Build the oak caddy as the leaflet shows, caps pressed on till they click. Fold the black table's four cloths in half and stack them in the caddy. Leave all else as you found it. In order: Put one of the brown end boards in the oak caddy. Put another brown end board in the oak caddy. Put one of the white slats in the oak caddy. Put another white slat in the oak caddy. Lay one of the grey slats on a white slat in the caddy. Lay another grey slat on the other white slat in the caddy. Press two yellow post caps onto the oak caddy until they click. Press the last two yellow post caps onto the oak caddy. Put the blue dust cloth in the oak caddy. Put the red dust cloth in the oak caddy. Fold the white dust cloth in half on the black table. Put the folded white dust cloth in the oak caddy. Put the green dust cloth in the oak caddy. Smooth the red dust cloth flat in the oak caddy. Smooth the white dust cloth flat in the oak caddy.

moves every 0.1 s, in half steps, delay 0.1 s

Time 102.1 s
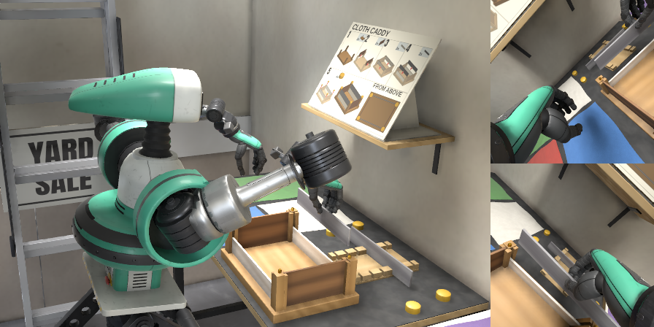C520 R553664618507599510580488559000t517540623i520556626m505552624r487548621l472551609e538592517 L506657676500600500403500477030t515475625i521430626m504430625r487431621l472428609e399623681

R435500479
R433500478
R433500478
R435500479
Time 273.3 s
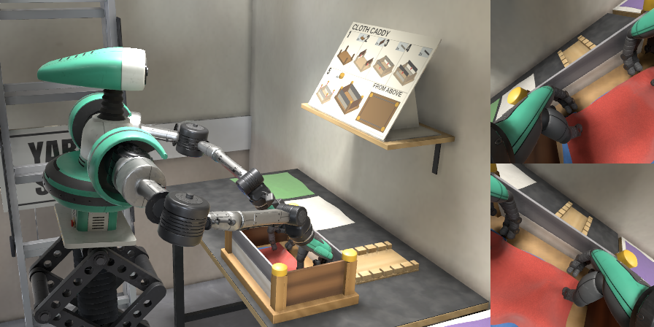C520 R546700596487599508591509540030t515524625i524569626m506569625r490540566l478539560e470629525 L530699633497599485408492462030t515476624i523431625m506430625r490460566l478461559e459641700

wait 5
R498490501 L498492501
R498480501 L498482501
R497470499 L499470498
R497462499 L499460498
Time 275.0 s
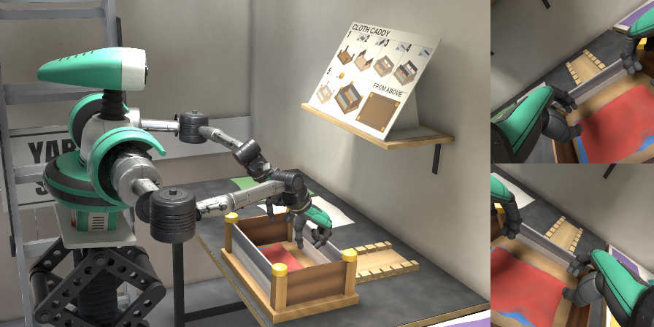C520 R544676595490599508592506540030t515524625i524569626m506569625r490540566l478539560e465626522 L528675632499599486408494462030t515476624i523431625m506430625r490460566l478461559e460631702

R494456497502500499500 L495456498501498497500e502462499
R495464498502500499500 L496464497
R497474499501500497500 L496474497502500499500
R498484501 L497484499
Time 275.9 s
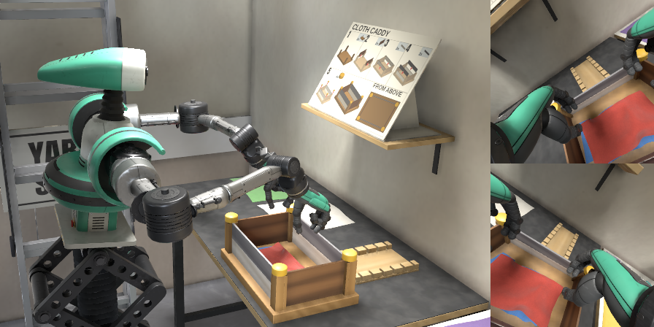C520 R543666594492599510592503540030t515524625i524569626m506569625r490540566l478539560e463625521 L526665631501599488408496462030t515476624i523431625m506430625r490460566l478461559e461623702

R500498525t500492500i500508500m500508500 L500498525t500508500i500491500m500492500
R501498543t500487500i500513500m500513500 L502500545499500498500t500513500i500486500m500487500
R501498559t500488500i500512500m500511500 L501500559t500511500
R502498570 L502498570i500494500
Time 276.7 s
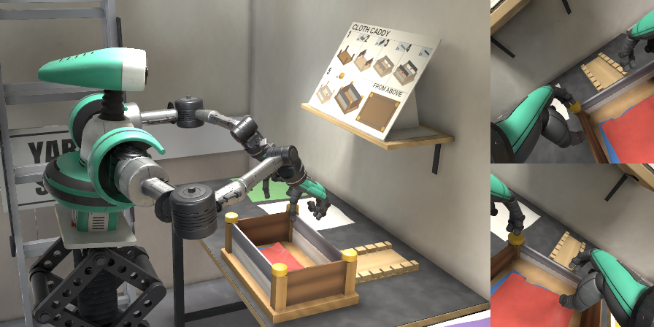C520 R543666615493599510592502540058t515510625i524583626m506583625r490540566l478539560e477626530 L527665652502599488408498462057t515489624i524417625m506417625r490460566l478461559e455623720

R501498575 L503498576
R502498577501500497500 L503498576
R502498577 L501498575499500498500e468500545
R501498575 L501500575e465498545
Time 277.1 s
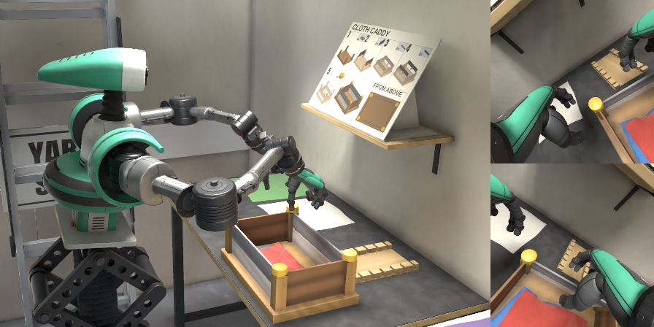C520 R544665632494599510592502540058t515510625i524583626m506583625r490540566l478539560e487626540 L528664669503599488408498462058t515489624i524417625m506417625r490460566l478461559e449624731

R501498575 L502500577
R503500574501500497500 L502500577502498499500
R503500576 L503498576
R505500575 L505500575
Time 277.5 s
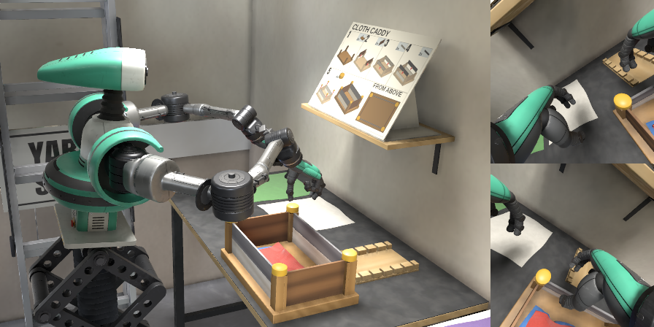C520 R544665648494599510592501540058t515510625i524583626m506583625r490540566l478539560e496627553 L528664686504599488408499461058t515489624i524417625m506417625r490460566l478461559e441625740

R507502574502502499500 L508504576
R511504574 L511506574e471502526
R513508573501500497500 L516508574501502497500e477500520
R517512571 L520510573
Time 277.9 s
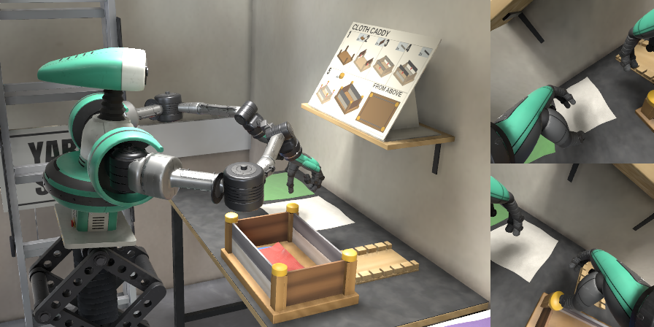C520 R546666665494599511592501539058t515510625i524583626m506583625r490540566l478539560e502627568 L530665702504599489408499461058t515489624i524417625m506417625r490460566l478461559e434626746

R521512571501502497500 L522512572
R523516570 L525516569
R524516567 L526518568
R525518566502502499500 L527518569501500497500
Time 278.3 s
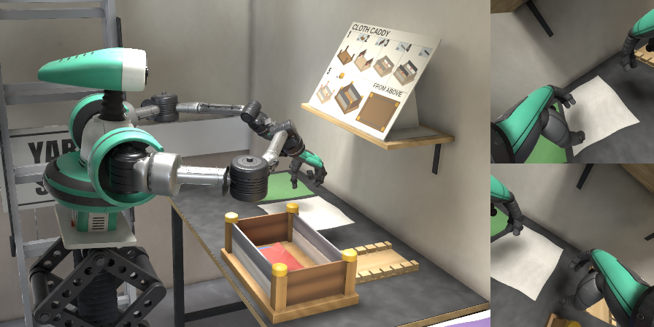C520 R550669681496599511592500538058t515510625i524583626m506583625r490540566l478539560e504628584 L535668718505599489408500462058t515489624i524417625m506417625r490460566l478461559e431628749

R525518566 L526516568
R521514557 L522514559
R516510546 L517512548502502499500
R513508532501502497500 L511508533
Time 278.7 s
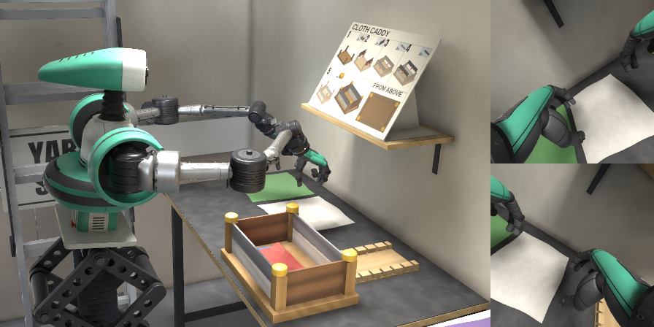C520 R555672695495599511593500538058t515510625i524583626m506583625r490540566l478539560e503629600 L541672733506599489408501462058t515489624i524417625m506417625r490460566l478461559e432630748

R509506520 L508504518
L505500509
hold
hold
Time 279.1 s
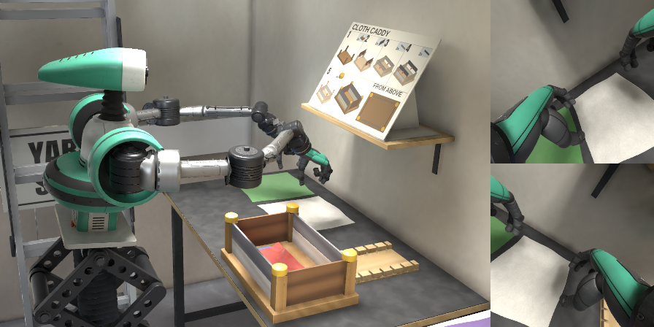C520 R557674700496599512593499537058t515510625i524583626m506583625r490540566l478539560e502629606 L543673738506599489407502463058t515489624i524417625m506417625r490460566l478461559e433631747

hold
R501508502 L500508500
R504518503 L501518502e502500499
R505530502 L504530503
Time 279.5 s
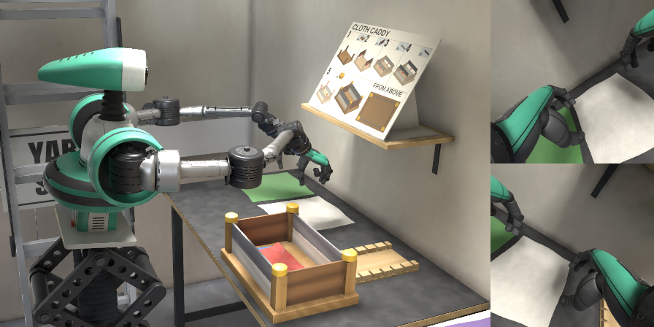C520 R557674700497599512593499537058t515510625i524583626m506583625r490540566l478539560e502630606 L543674738506599489407502463058t515489624i524417625m506417625r490460566l478461559e433631747

R506540503 L506538503
R507548505 L508548502
R509552504 L508552502
R509552504 L508554502
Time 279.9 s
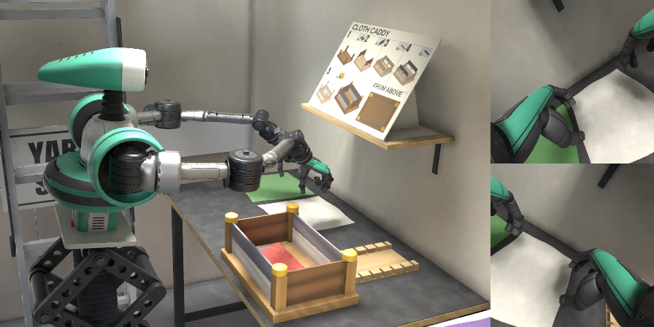C520 R559683701496599512593499537058t515510625i524583626m506583625r490540566l478539560e501633608 L544682739506599489407502463058t515489624i524417625m506417625r490460566l478461559e434633746

R509552504502498499500 L508552502
R509552504 L506552503
R508554502 L506554503
R509552504 L509552504
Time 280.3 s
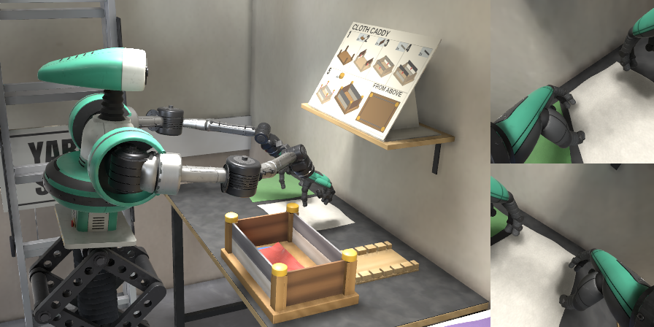C520 R561695702496599512593499538058t515510625i524583626m506583625r490540566l478539560e499638611 L546694739506599489407501463058t515489624i524417625m506417625r490460566l478461559e436639744

R509552504499500498500 L509552504e514516481
R507546505 L506544503e514512483
R505538502 L505536502
R504526500 L503526501500498500500
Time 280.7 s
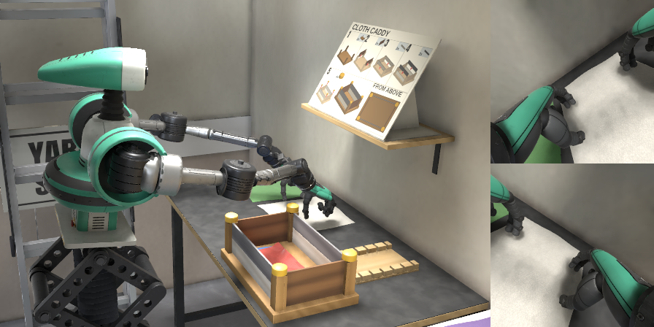C520 R563706703497599512593498538058t515510625i524583626m506583625r490540566l478539560e495643617 L548705740506599489407501463058t515489624i524417625m506417625r490460566l478461559e439643740

R503514501 L503514501
R501506502 L501506502500500500500
hold
hold
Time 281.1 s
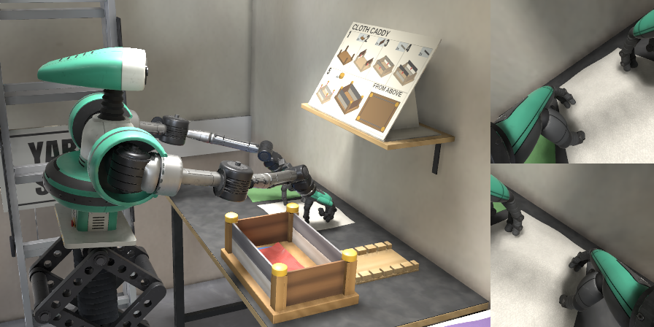C520 R563710703497599512593498538058t515510625i524583626m506583625r490540566l478539560e494645620 L549709740506599489408501462058t515489624i524417625m506417625r490460566l478461559e440645738

hold
R501500497 L500500500
R500502500 L499504498
R500506500 L499506498
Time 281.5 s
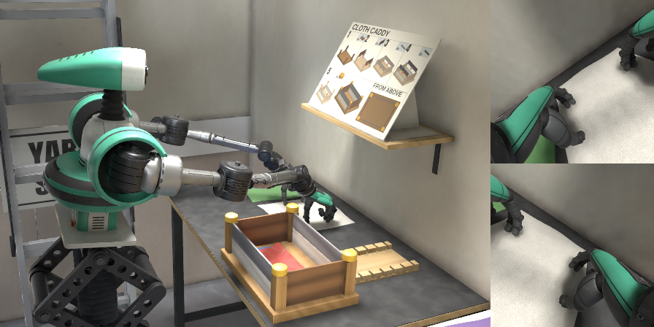C520 R564711703497599512593498538058t515510625i524583626m506583625r490540566l478539560e494645620 L549709740506599489407501462058t515489624i524417625m506417625r490460566l478461559e440645738

R498506501 L499506498
R498506501 L502506499
R498508501 L501508497
L499510498
